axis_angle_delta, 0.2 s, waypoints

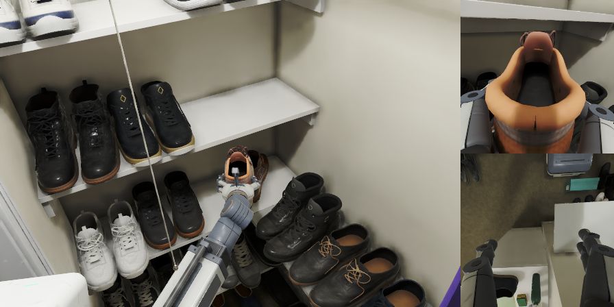R 645 -386 315, 0 0 -100, 0 100 0, 126, tips 0 -75 146, 12 74 147, -12 74 147. L 513 605 303, 44 83 -33, 89 -47 0, 73, tips 0 45 145, 12 -45 147, -12 -47 146. Camera 138 -193 1060, 32 74 -59, 89 -44 -6

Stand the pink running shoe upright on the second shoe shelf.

right position: 0.0 0.0 0.0
left position: -4.0 7.6 -5.0; rotation: -0.02 0.03 1.00 6.9; gripper: 5.9; thumb: 0.0 -3.4 -0.8; index: 0.0 2.9 -0.5; middle: 0.0 2.6 -0.3
